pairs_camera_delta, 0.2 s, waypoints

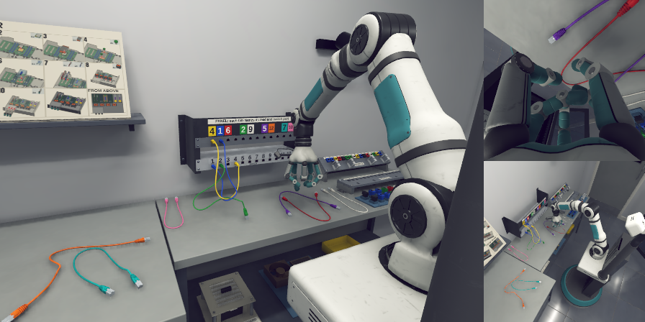R 225 96 932, 2 100 7, 98 -3 17, 22, tips 0 -19 133, 30 -10 153, 12 15 132, -11 15 133, 20 6 107. Base. Camera 1308, 2 -96 -27

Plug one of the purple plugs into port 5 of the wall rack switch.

position x=-8 y=+18 z=+23 rotation rx=+0.1 ry=+0.4 rz=+0.1 grip=-1 thumb thumb_x=+0 thumb_y=+0 thumb_z=+0 index index_x=-30 index_y=+10 index_z=-14 middle middle_x=+0 middle_y=+0 middle_z=+0 ring ring_x=+0 ring_y=+0 ring_z=+0 little little_x=+1 little_y=+0 little_z=-12 | base forward=+0 left=+0 turn_left=+0.0
